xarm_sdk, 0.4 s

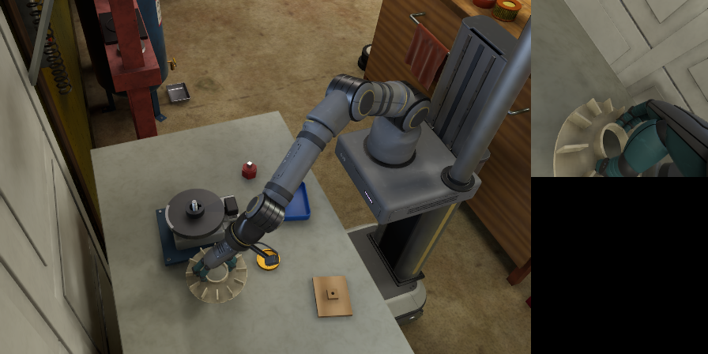R 630 214 66, 0 -12 -99, 100 3 0, 49, tips 13 9 105, 18 70 105, 3 71 105. Base. Camera 747 733 1011, -26 -60 -76, -94 34 4
arm.set_servo_cartesian([629.5, 214.4, 66.1, -180.0, 6.7, 92.0])
arm.set_gripper_position(512)
arm.move_thumb(12.9, 9.2, 104.6)
arm.move_index(18.0, 69.9, 105.4)
arm.move_middle(3.4, 70.9, 105.1)
base.move(0.0, 0.0, 0.0)

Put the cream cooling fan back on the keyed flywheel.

arm.set_servo_cartesian([629.6, 214.2, 79.5, -180.0, 6.8, 92.0])
arm.set_gripper_position(354)
arm.move_thumb(13.7, 25.3, 102.6)
arm.move_index(17.2, 58.6, 104.5)
arm.move_middle(3.8, 63.6, 104.2)
base.move(0.0, -0.2, 0.0)
